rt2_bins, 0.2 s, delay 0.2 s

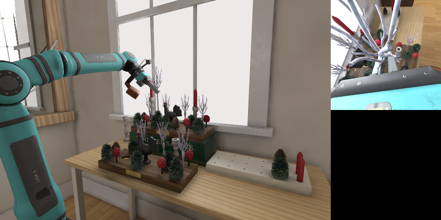R 569 -77 404, 35 -61 -71, -87 -50 0, 12. Camera -162 -694 445, 78 60 -15, 61 -79 -2

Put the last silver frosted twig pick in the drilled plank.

0 119 164 121 128 128 128 234
